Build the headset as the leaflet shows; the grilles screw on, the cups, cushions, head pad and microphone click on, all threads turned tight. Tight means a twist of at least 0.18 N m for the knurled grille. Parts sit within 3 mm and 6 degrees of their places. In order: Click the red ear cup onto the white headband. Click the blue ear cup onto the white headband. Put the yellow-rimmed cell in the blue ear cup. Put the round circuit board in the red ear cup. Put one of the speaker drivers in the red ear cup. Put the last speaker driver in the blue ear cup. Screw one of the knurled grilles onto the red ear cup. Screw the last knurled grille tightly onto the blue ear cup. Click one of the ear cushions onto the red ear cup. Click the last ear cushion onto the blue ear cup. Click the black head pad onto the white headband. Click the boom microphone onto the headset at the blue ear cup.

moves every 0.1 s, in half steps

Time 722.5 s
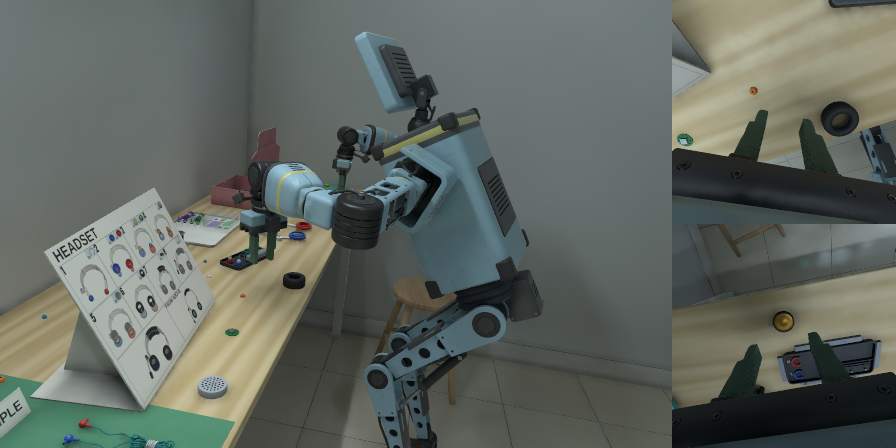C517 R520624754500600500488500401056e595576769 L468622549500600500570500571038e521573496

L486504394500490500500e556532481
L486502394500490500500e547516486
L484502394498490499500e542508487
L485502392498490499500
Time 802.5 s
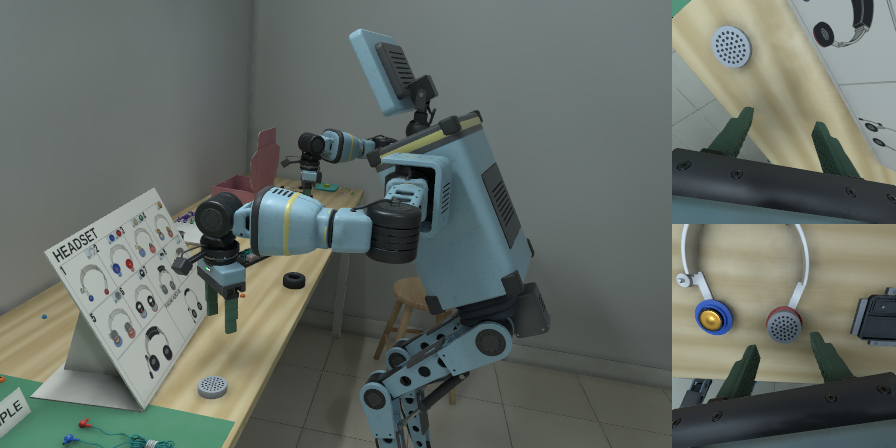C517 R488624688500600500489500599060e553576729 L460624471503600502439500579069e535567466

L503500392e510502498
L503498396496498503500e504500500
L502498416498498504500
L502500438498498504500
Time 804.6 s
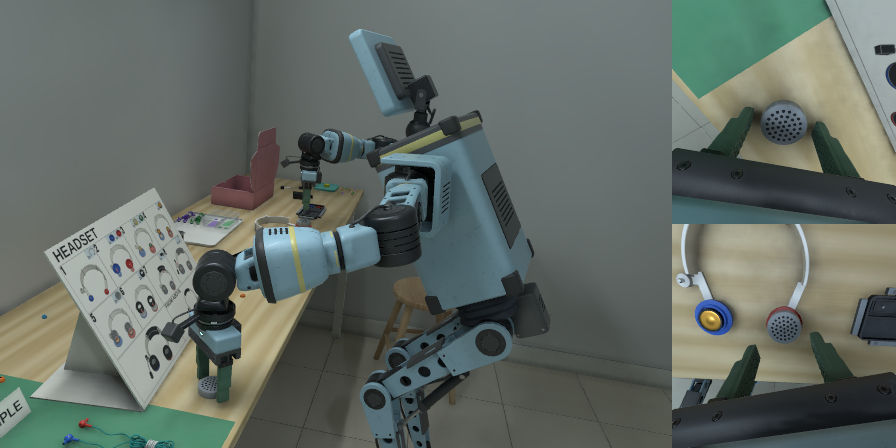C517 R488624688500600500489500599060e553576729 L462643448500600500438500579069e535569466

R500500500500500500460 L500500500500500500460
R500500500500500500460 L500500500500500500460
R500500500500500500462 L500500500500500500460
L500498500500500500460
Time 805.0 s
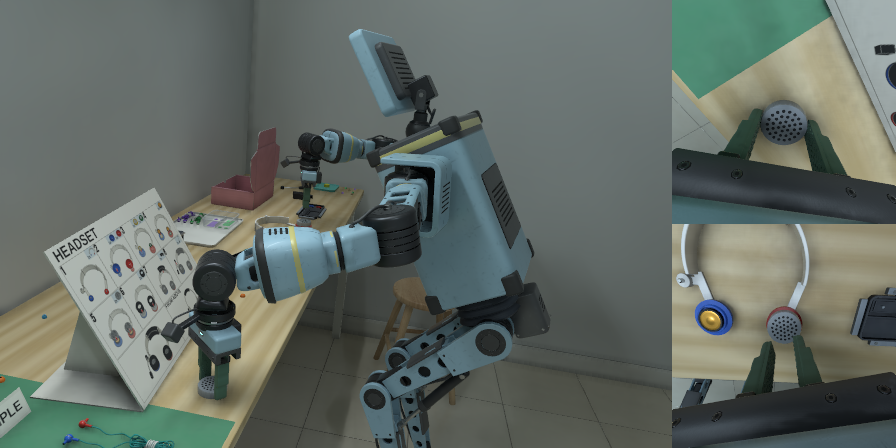C517 R488624688500600500489500599016e553576729 L462643448500600500438500579050e535569466

L500498500500500500490
L500500500500500500490
R497500501500504500500 L500496500500500500490
R488500505495528497500 L500476500
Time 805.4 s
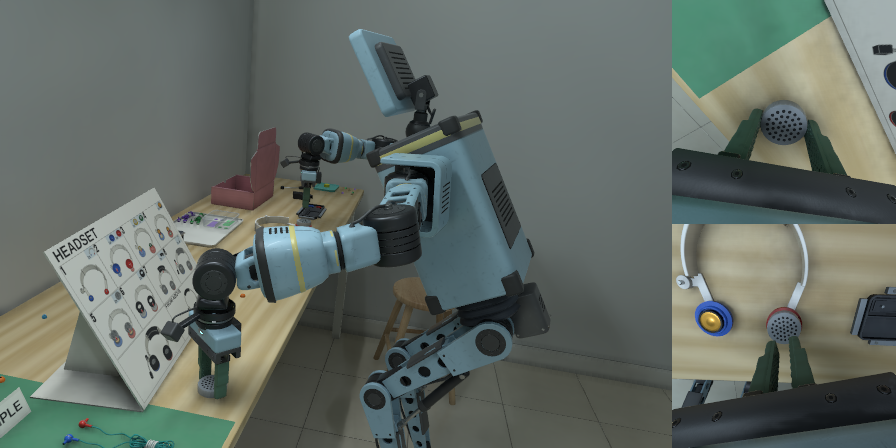C517 R488624688500600499493501600014e553576729 L462642448500600500438500579050e535569466

R477500511492554494500 L501450503
R463502520491564491500 L503430521e521496497
R449502526489566490500 L505424545e520496496
R440500530489568490500 L507442575e521494497
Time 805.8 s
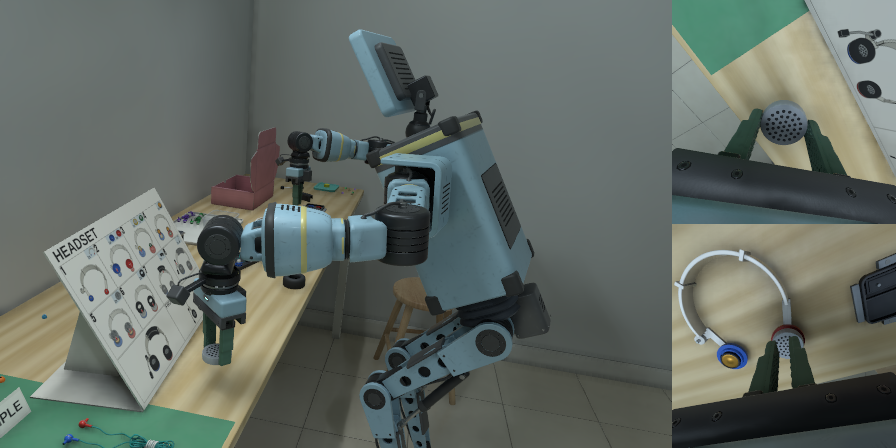C517 R479624693505599490540507591014e549577725 L463627455500600499438500579050e539568465

R437500531492566489500 L509468598e514496498
R441502529494566486500 L512488611e514500498
R446500527494566486500 L511498613e503500499
R458500522495566484500 L513502614e493500501
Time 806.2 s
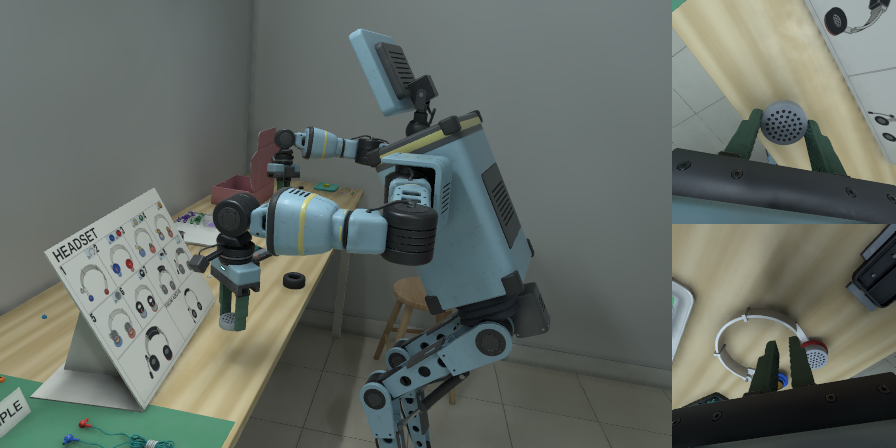C517 R467625699508598482580504560014e540576716 L466624478500600499438501579050e542567465

R471502514495562484500 L512502615e488502501
R486500506496538489500 L513500614e476500504
R496498503 L513500614e466500505
L513500614e459504506
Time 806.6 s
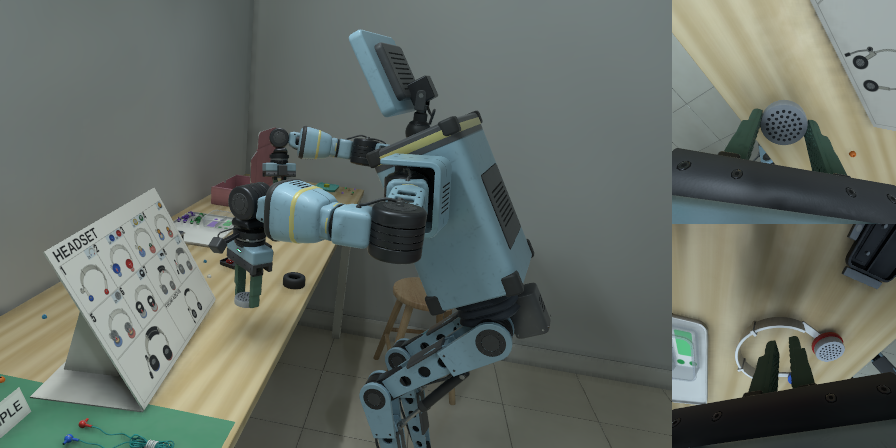C517 R464625700510597478592500540014e536575711 L469624503500600499438501579050e537567465

L511500613e451504509
L511500613e439506514
L513502614
L513500614
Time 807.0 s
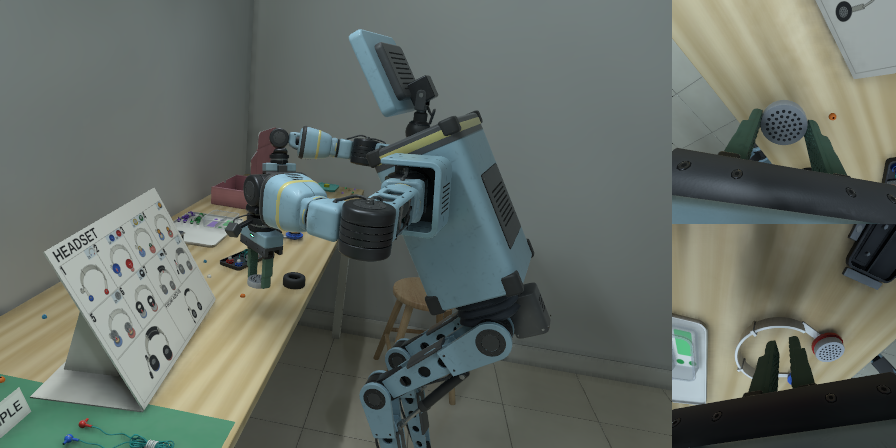C517 R464625700510597478591500540014e536575711 L471624527500600499438500579050e524568469

L512500611
L512500611
L512498611
L514500612
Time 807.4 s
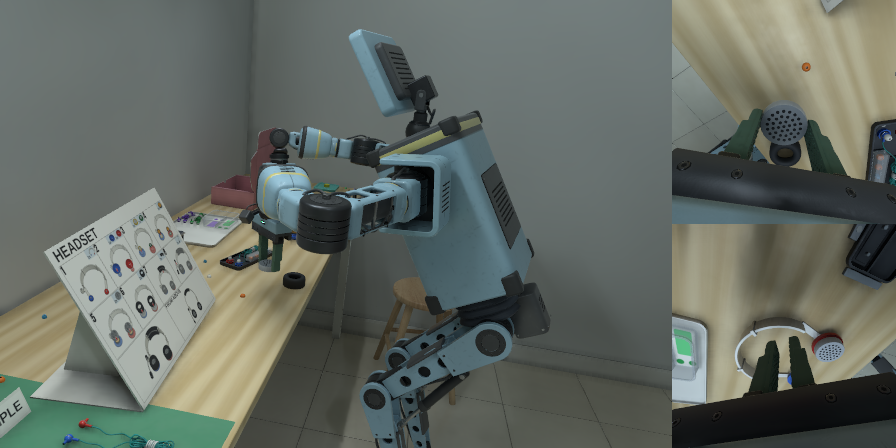C517 R464625700510597478591500541014e536575711 L474624551500600499438500579050e505570478

L514500612e406506576
L512500611e411504585
L511498613e415502594
L512500611e424506598
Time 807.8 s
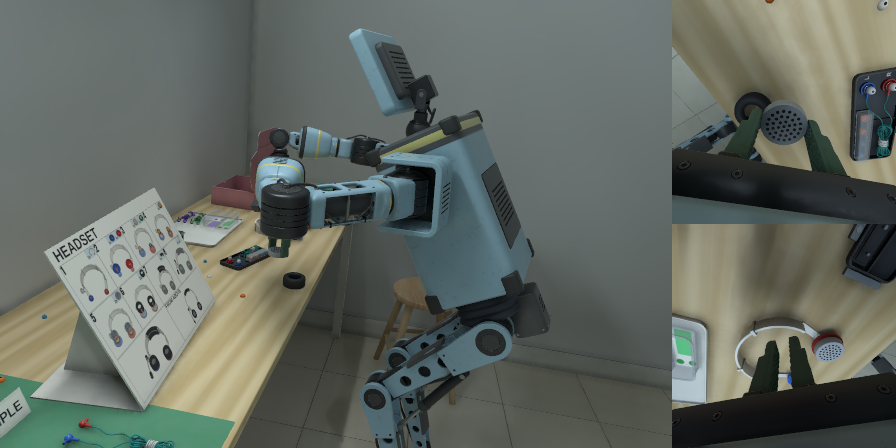C517 R464625700510597478591500541014e536575711 L477624576500600499438501579050e485572496

L512500611e432504605
L513500614e441502609
L513500614
L512498611
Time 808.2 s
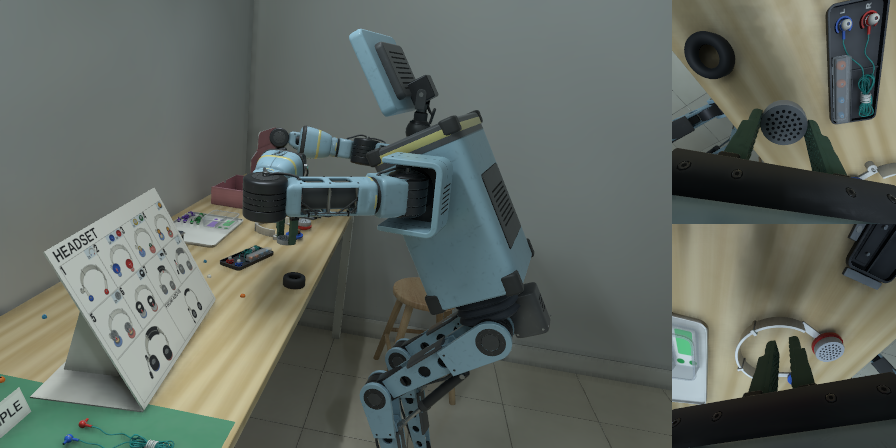C517 R464625700510597478591500541014e536575711 L480624600500600499438501579050e472573521

L512500611
L512500611
L512500611e489496615
L512498611
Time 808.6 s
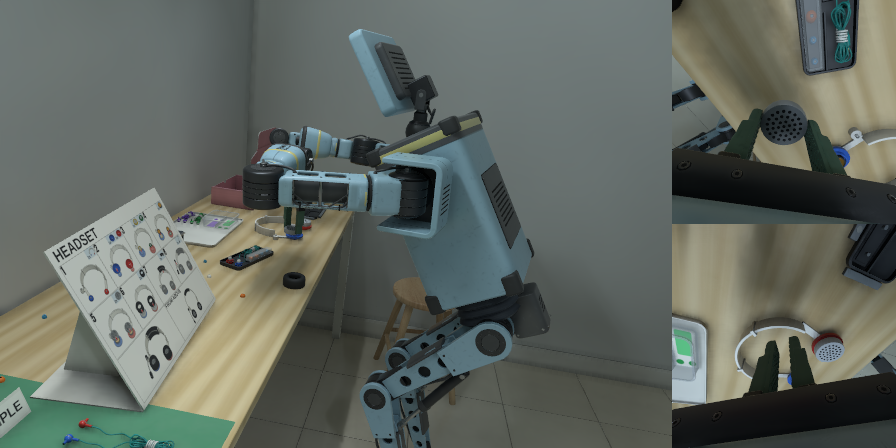C517 R464625700510597478591500541014e536575711 L483624624500600499438501579050e468573546

L512498611
L511500613
L512504611
L512512606
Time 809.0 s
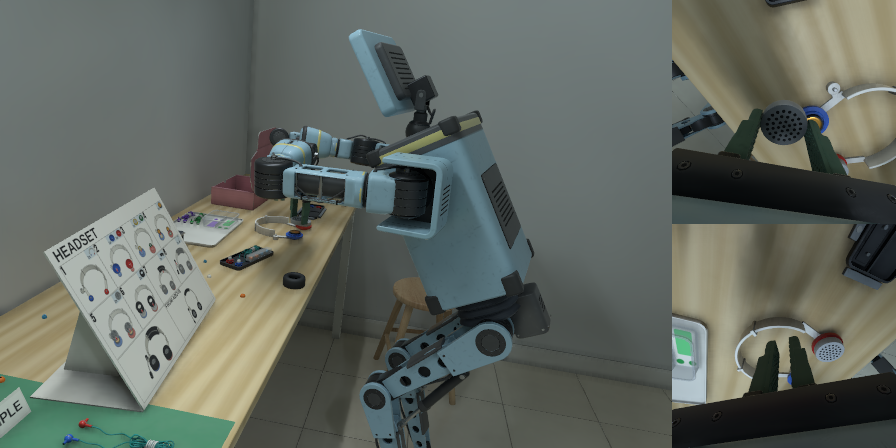C517 R464625700510597478591500541014e536575711 L486624649501600499438501579050e471573570

L511522599
L508528578
L505528554
L501518525
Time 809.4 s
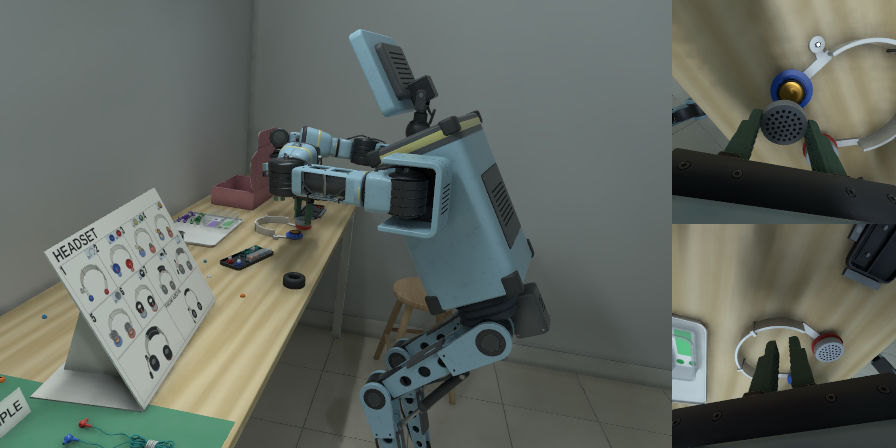C517 R464625701510597478591500541014e536575711 L488629664501600499438501579050e478575587

L499506506
hold
hold
R502524496 L487510491
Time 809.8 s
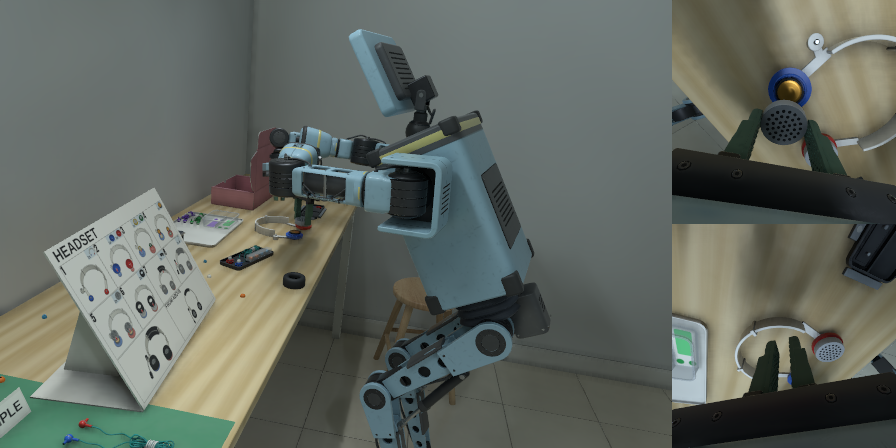C517 R464625700510597478591500541014e536575711 L487630664500600500438500579050e478576587

R504546493 L473522482
R504554493 L474526480
R502548492 L480524486
R504538493 L488520492
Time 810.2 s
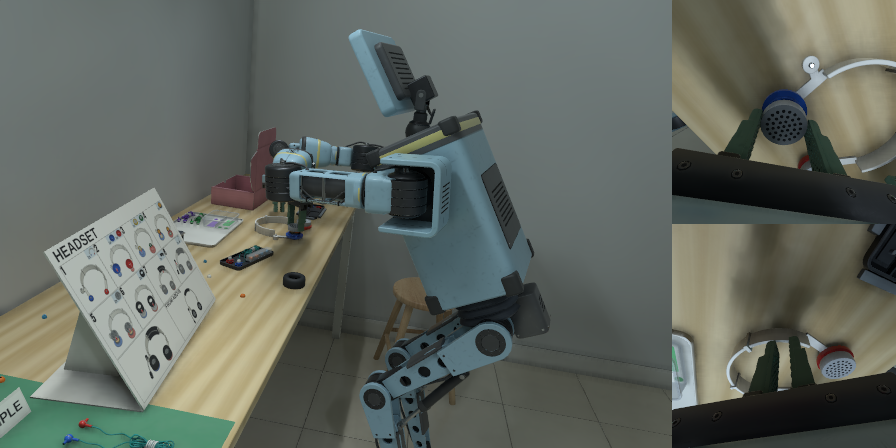C517 R465636699510597478591500541014e537581711 L482635660500600500438500579050e476578583

R503528495 L496518496
R501518498 L498514499
R501512498 L500512500
R501512498 L500512500
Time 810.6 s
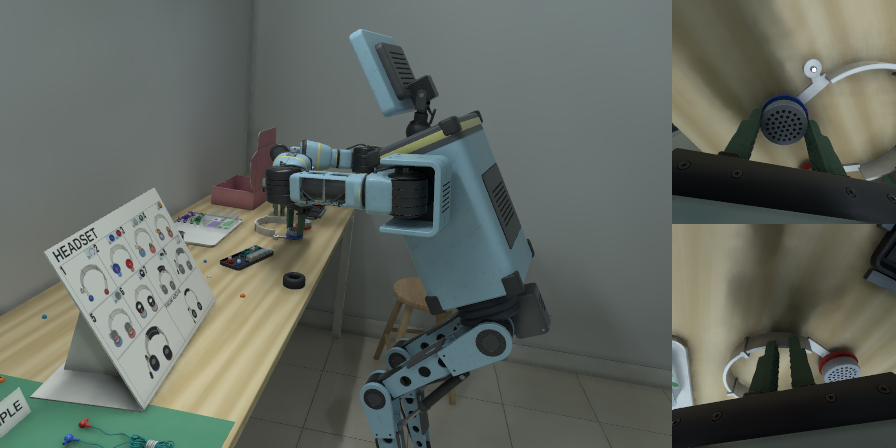C517 R466638698509597478591500540014e537583711 L482638660500600500438500579050e476580583

L500512500500506500500
L498510499500544500500
L498510499500586500500
L498510499500604500500
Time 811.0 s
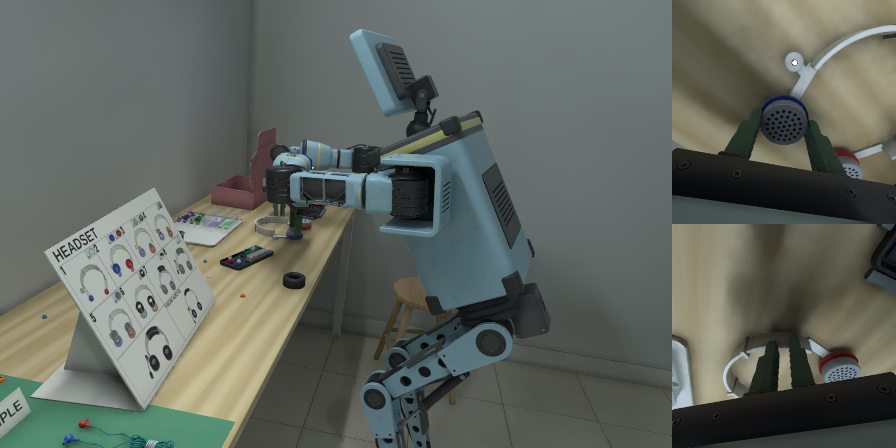C517 R466638698509597478591501540014e537583711 L482638660500600500475500597050e476580583

L498510499500608500500
L498510499500610500500
L498510499500610500500
L498510499500610500500e499494497
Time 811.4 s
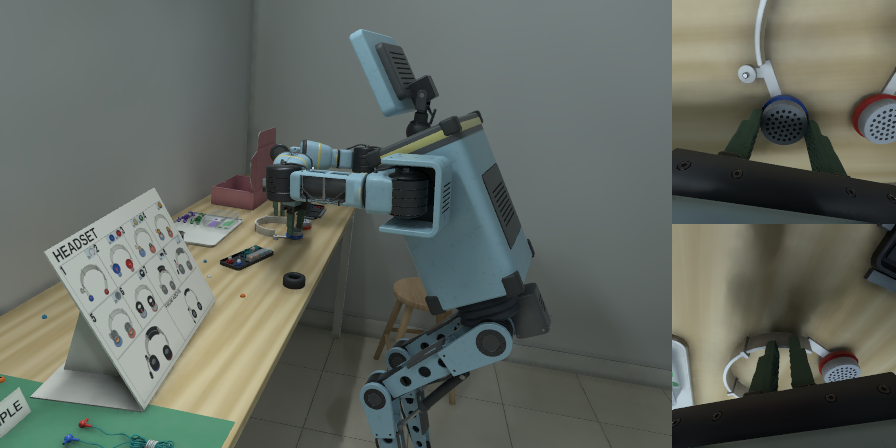C517 R466638698509597478591501540014e537583711 L482638660500600500553500585050e476579583

L498510499500608500500e499494497
L498510499500610500500e499494502
L498510499500610500500
L498510499500610500500
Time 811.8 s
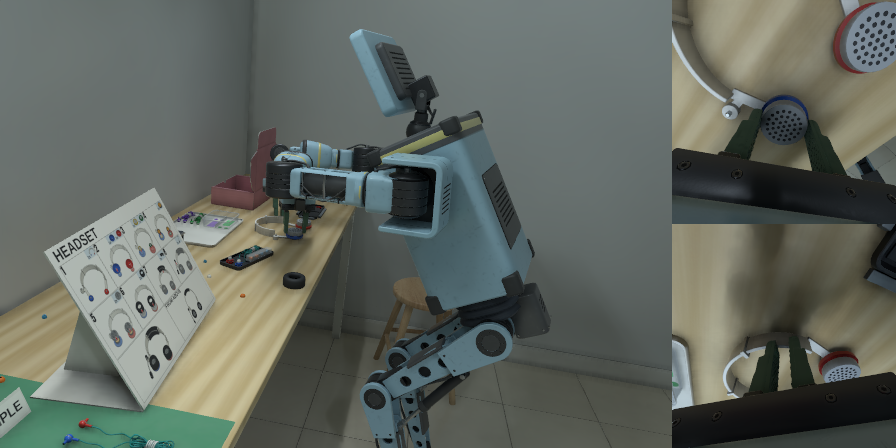C517 R466638698509597478591501540014e537583711 L482638660499600500598501521050e476577583

L498510499499610497500
L498510499498608499500
L498510499500608500500
L498510499499610497500
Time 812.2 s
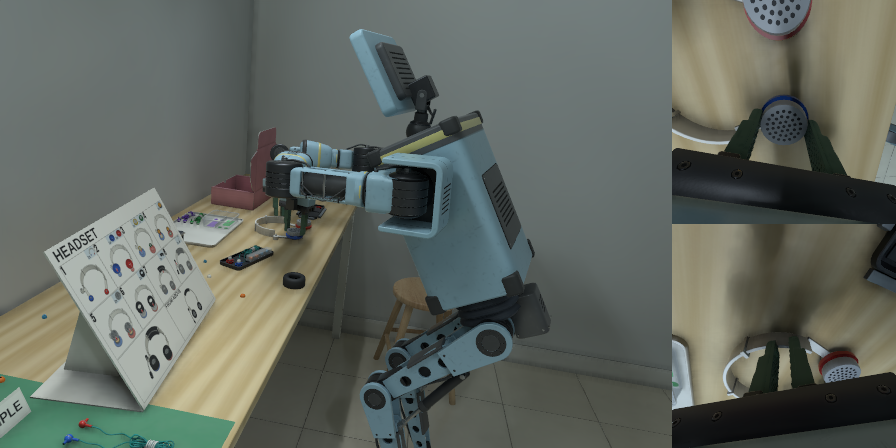C517 R466638698509597478591501540014e537583711 L482638660500600501583501444050e476576583

L498510499498610499500
L498510499498608499500
L498510499498608499500
L498510499498610499500
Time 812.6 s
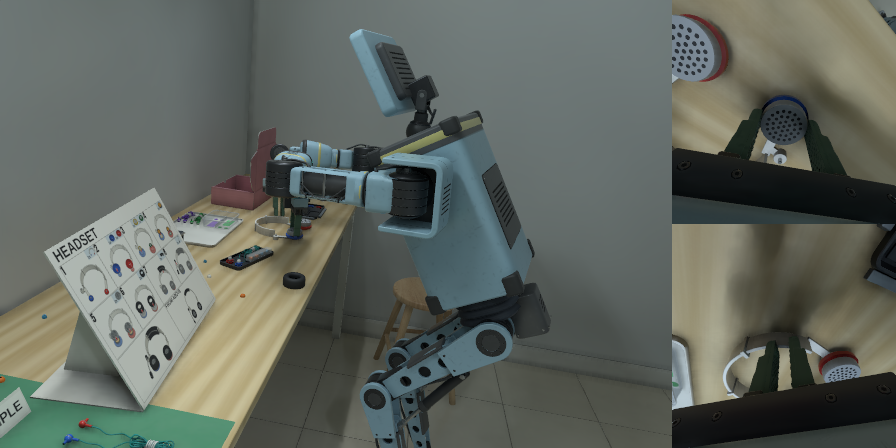C517 R466638698509597478591501540014e537583711 L482638660500600501517501401050e476576583

L498510499498610499500
L498510499498610499500
L498510499498610499500
L498510499500608500500
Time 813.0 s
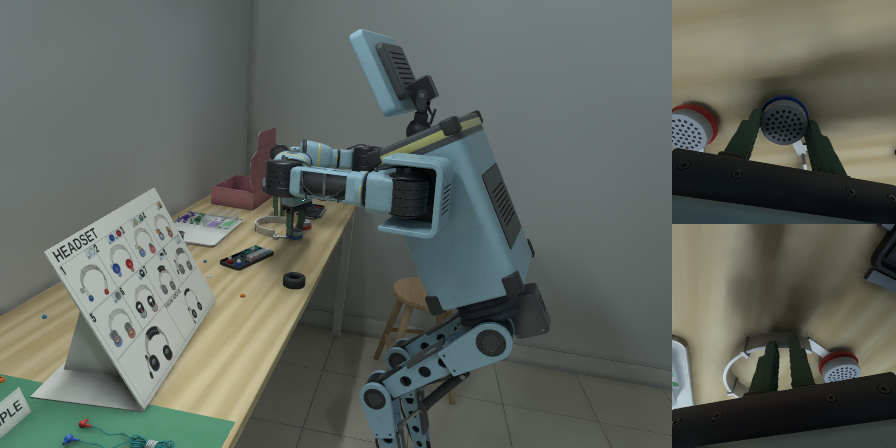C517 R466638698509597478591501540014e537583711 L482638660500600501440501420050e476576583

L498510499500608500500
L498510499497610501500
L498510499497602501500
L498506499500564500500
